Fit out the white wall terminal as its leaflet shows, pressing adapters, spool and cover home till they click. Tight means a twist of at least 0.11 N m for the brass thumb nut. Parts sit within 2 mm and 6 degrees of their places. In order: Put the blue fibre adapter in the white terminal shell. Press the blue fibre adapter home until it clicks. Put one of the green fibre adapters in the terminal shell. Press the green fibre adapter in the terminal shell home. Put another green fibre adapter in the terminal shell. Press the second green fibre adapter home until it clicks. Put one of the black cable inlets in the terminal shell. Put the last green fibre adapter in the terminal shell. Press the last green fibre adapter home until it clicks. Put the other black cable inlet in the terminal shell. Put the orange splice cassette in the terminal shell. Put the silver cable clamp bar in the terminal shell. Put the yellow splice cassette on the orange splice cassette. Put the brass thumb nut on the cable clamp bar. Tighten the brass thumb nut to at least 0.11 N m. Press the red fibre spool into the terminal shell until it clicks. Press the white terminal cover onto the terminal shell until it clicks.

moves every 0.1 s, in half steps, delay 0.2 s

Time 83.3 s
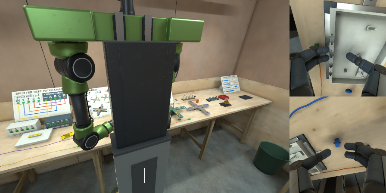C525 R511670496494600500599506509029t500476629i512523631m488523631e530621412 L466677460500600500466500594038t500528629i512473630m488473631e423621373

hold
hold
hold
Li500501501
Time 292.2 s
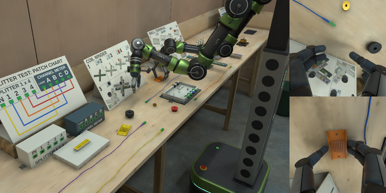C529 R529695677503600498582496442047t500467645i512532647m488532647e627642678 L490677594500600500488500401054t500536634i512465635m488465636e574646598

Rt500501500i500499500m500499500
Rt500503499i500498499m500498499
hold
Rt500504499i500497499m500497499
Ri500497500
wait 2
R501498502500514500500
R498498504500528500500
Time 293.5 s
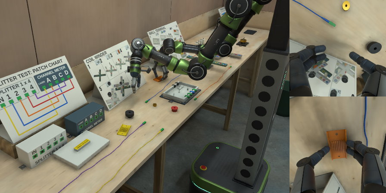C529 R528695677503600497572495431040t500471645i512529647m488529646e625641678 L490677594500600500488500401054t500536634i512465635m488465636e574646598

R496498505500544500500
R496498505500544500500
R494498506500544500500
R496500505500542500500
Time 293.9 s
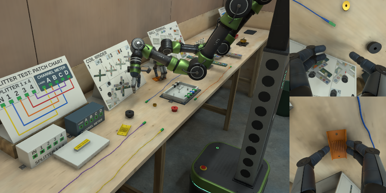C529 R527695678502600496550496413040t500471645i512529647m488529646e620638677 L490677594500600500488500401054t500536634i512465635m488465636e574646598

R494498506500542500500
R496498505500542500500
R494498506502544499500
R496500505502542499500
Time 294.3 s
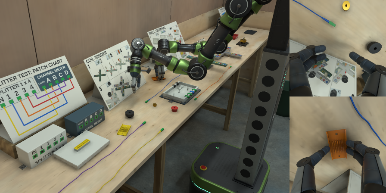C529 R525695679501600496527495404040t500472645i512529647m488528646e616635676 L490677594500600500488500401054t500536634i512465635m488465636e574646598

R498498504502530499500
hold
R503500501500506500500
R503500501
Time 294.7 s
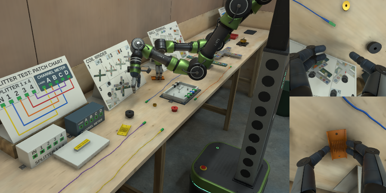C529 R524695680501600496510496401040t500472645i512529647m488528646e612632676 L490677594500600500488500401054t500536634i512465635m488465636e574646598

hold
hold
Rt500501500i500499500m500499500
Rt500499500i500499500m500499500
Rt500498500i500502500m500502500
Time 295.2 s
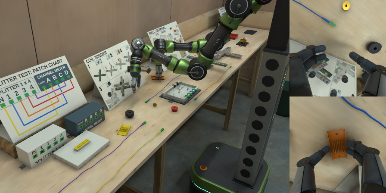C529 R525695680501600496508496400040t500472645i512529647m488528646e611631676 L490677594500600500488500401054t500536634i512465635m488465636e574646598

Rt500497500i500503500m500503500
Rt500496500i500505500m500505500
R503498501t500495500i500505500m500506500
Rt500496500m500504500
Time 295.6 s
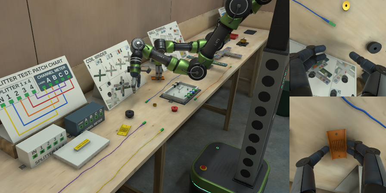C529 R524695680501600496508496400044t500469645i512531647m488530646e611631676 L490677594500600500488500401054t500536634i512465635m488465636e574646598

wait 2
Rt500499500
R503494501
R503488501
R503478501
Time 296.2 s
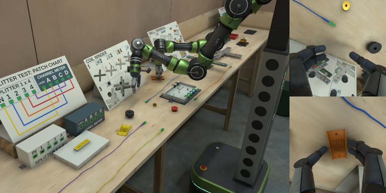C529 R525695680501600496508496400053t500464645i512535647m488535646e611631676 L490677594500600500488500401054t500536634i512465635m488465636e574646598

R503464501
R503454501
R503444501
R503438501
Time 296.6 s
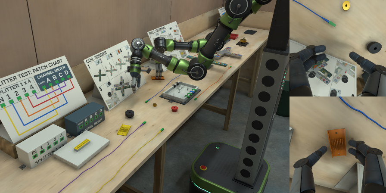C529 R524691680501600496508496400053t500464645i512535647m488535646e612632676 L490677594500600500488500401054t500536634i512465635m488465636e574646598

R503432501
R503440501
hold
R503482501
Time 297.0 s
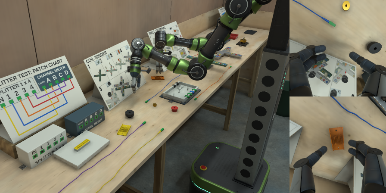C529 R524681680500600496508496400053t500464645i512535647m488535646e611632676 L490677594500600500488500401054t500536634i512465635m488465636e574646598

hold
R503496501
hold
Ri500501500m500501501
Rt500494502i500506501m500506502
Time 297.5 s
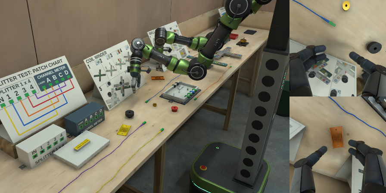C529 R524678680501600496508496400053t500464645i512535647m488535646e611631676 L490677594500600500488500401054t500536634i512465635m488465636e574646598

Rt500481504i500519503m500518504
Rt500469502i500526502m500530502
Rt500470499i500532499m500530499
Rt500479496i500522497m500521496
hold
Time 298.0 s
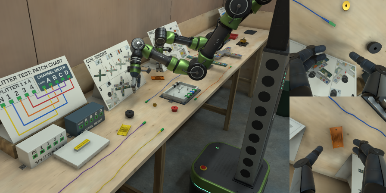C529 R524678680501600496508496400089t500446649i512552650m488553650e611631676 L490677594500600500488500401054t500536634i512465635m488465636e574646598

hold
hold
Rt500505500i500497500m500496500
R503500501503500501500t500513500i500488500m500488500
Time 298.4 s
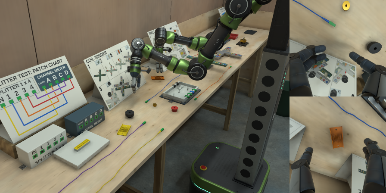C529 R524678680501600496508496400126t500425645i512573647m488573646e611631676 L490677594500600500488500401054t500536634i512465635m488465636e574646598

Rt500512500m500488500
R502502499506500501500t500512500i500490499m500489500
R503502498506500501500t500512500i500490500m500489500
R503502498506500501500t500512500i500489500m500488500
R503502498506500501500t500512500i500488500m500489500
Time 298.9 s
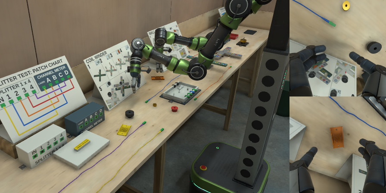C529 R524678680500600498508498400104t500439646i512561647m488560647e611631675 L490677594500600500488500401054t500536634i512465635m488465636e574646598

R503502501507500500500t500512495i500489498m500488496
R503502501507500500500t500512490i500489493m500488491
R503502501506500501500t500506493i500489489m500493493
R502506499506500501500t500504493i500495493m500495493
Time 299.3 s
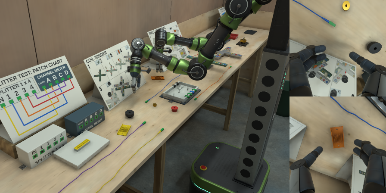C529 R524679679500600501508501400074t500454645i512547646m488546646e611631674 L490677594500600500488500401054t500536634i512465635m488465636e574646598

R502508499506500501500t500501500i500500501m500500499
R502512499506500501500t500504499i500500502m500498500
R503514501506500501500t500501500i500499499m500501500
R504516499506500501500t500502499i500497498m500498499
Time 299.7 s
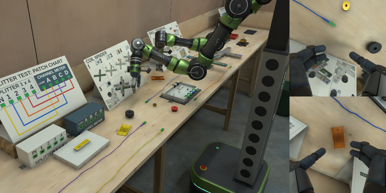C529 R524680679500600505508505400058t500462637i512538639m488537638e611631673 L490677594500600500488500401054t500536634i512465635m488465636e574646598

R504516499506500501500t500501499
R503516498506500501500
R504516499506500501500
R503516501506500501500
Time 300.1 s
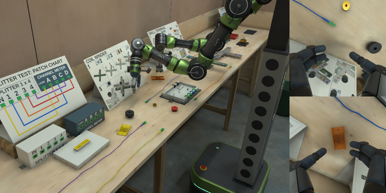C529 R524683679499600508508508401054t500465636i512536638m488536637e611631673 L490677594500600500488500401054t500536634i512465635m488465636e574646598

R503516501506500501500
R503516501506500501500
R502514499506500501500
R504512499506500501500
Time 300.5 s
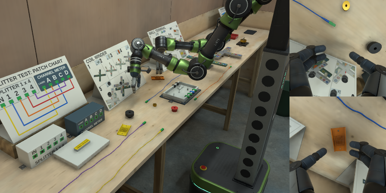C529 R524685679499599511508511401053t500465635i512536638m488535637e612631672 L490677594500600500488500401054t500536634i512465635m488465636e574646598

R504508499
R503504501503500501500
hold
hold
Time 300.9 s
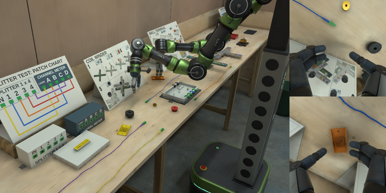C529 R525688679499599514508514401053t500465635i512536638m488535637e612631671 L490677594500600500488500401054t500536634i512465635m488465636e574646598

hold
R504510499500498500500t500502499i500498499m500498499
R504522499t500504499i500496499m500496499
R504534499500496500500t500505499i500496499m500496499
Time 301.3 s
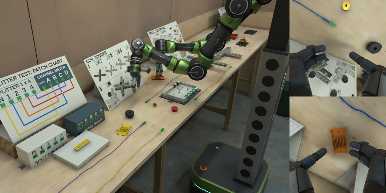C529 R524688679499599515508515401053t500465635i512536638m488535637e611631671 L490677594500600500488500401054t500536634i512465635m488465636e574646598

R504536499t500497500i500501498m500502499
R504534499t500495500i500503498
R503530501t500497497i500501496m500501497
R503524501t500501499i500501500m500499500
